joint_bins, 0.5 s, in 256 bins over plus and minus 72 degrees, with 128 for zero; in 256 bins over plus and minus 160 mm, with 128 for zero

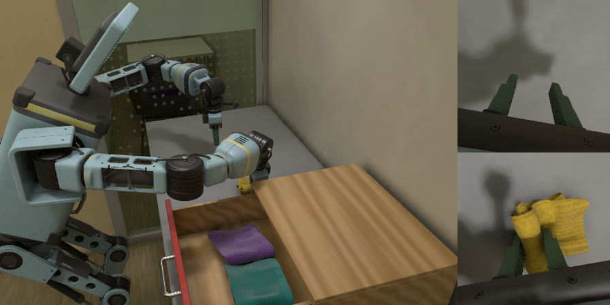R joints 117 25 -94 65 101 -74 37, 640 -143 23, 0 25 -97, -1 97 25, 26. L joints 131 24 -100 85 -81 85 51, 567 107 105, 0 0 -100, -15 -99 0, 46. Torso joints 340. Base. Camera 315 -1183 793, 20 85 -50, 97 -25 -5

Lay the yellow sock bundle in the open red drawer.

128 129 128 129 128 128 128 20 128 128 128 128 128 128 128 107 128 128 128 128
